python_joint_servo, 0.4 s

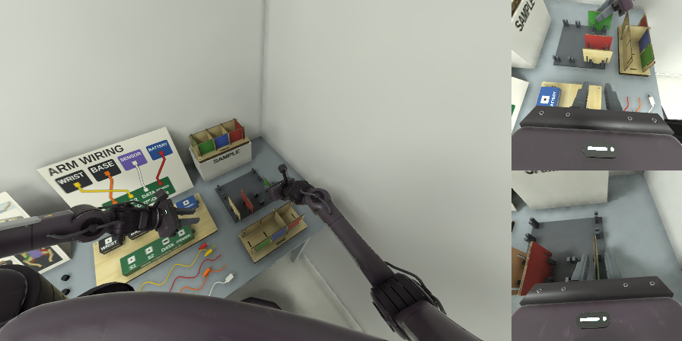R joints 27 11 -42 69 -26 -28 -153, 609 43 70, 53 51 -68, 69 -72 0, 29. L joints 74 98 -121 122 -9 6 -127, 377 282 152, 50 -52 -69, -73 -69 0, 29. Torso joints 823. Base. Head 11 50. Camera 130 17 749, 63 12 -77, 19 -98 0
right.servo_j([0.468, 0.196, -0.730, 1.201, -0.453, -0.494, -2.662])
right.gripper.move(0.029)
left.servo_j([1.294, 1.715, -2.109, 2.135, -0.156, 0.104, -2.211])
left.gripper.move(0.029)
torso.move(0.823)
base.move(0.000, 0.000, 0.000)
head.move(0.191, 0.875)

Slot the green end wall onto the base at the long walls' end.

right.servo_j([0.467, 0.196, -0.731, 1.204, -0.452, -0.496, -2.661])
right.gripper.move(0.000)
head.move(0.188, 0.876)
